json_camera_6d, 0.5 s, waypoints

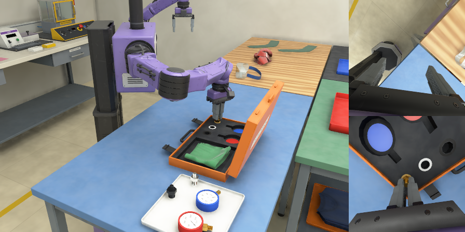R 184 0 1320, -1 89 45, -85 22 -47, 11. L 51 -503 1799, 0 90 44, 100 -2 3, 94. Base. Camera 643, 0 -90 -45
{"right": {"position": [0.184, 0.000, 1.320], "rotation": [0.523, 0.388, -0.759, -0.852, 0.223, -0.473], "gripper": 0.011}, "left": {"position": [0.051, -0.503, 1.799], "rotation": [-0.032, -0.442, 0.896, 0.999, -0.016, 0.028], "gripper": 0.094}, "base": [0.000, 0.000, 0.000]}

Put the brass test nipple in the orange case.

{"right": {"position": [0.184, -0.002, 1.319], "rotation": [0.523, 0.388, -0.759, -0.852, 0.224, -0.473], "gripper": 0.032}, "left": {"position": [0.051, -0.503, 1.799], "rotation": [-0.032, -0.442, 0.896, 0.999, -0.015, 0.028], "gripper": 0.094}, "base": [0.000, 0.000, 0.000]}
